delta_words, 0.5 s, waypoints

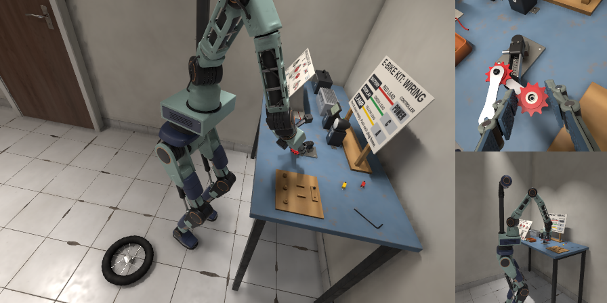R 342 567 693, 51 74 43, 65 0 -76, 44. Base. Camera 662, 7 66 75, 99 -11 0

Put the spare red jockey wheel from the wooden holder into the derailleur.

R down 5 tipnear 1 close 5 B500500500
